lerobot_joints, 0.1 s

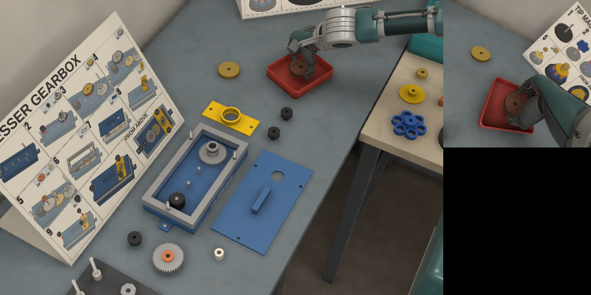R joints 82 83 -101 97 50 -51 68, 512 -495 37, 0 0 -100, 82 -57 0, 31, tips 14 15 124, 15 77 125, 6 45 62, -10 42 56, -22 42 51. Torso joints 702. Base. Camera 171 486 1043, 30 -53 -79, -87 -50 0
{"j1.pos": 81.7, "j2.pos": 83.1, "j3.pos": -101.0, "j4.pos": 97.2, "j5.pos": 49.7, "j6.pos": -51.2, "j7.pos": 68.1, "grip.pos": 32, "thumb_x.pos": 14.4, "thumb_y.pos": 14.9, "thumb_z.pos": 124.3, "index_x.pos": 14.7, "index_y.pos": 76.9, "index_z.pos": 125.1, "middle_x.pos": 6.1, "middle_y.pos": 45.0, "middle_z.pos": 62.4, "ring_x.pos": -9.9, "ring_y.pos": 42.1, "ring_z.pos": 56.0, "little_x.pos": -21.9, "little_y.pos": 42.0, "little_z.pos": 50.8, "t1.pos": 701.6, "forward.pos": 0.0, "left.pos": 0.0, "turn_left.pos": 0.0}

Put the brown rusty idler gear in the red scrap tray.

{"j1.pos": 79.8, "j2.pos": 82.3, "j3.pos": -101.7, "j4.pos": 96.4, "j5.pos": 47.9, "j6.pos": -49.3, "j7.pos": 70.3, "grip.pos": 16, "thumb_x.pos": 15.4, "thumb_y.pos": 25.9, "thumb_z.pos": 123.1, "index_x.pos": 15.9, "index_y.pos": 65.5, "index_z.pos": 123.3, "middle_x.pos": 6.1, "middle_y.pos": 45.0, "middle_z.pos": 62.4, "ring_x.pos": -10.4, "ring_y.pos": 41.6, "ring_z.pos": 56.7, "little_x.pos": -21.4, "little_y.pos": 41.6, "little_z.pos": 51.0, "t1.pos": 701.7, "forward.pos": 0.0, "left.pos": 0.0, "turn_left.pos": 0.0}
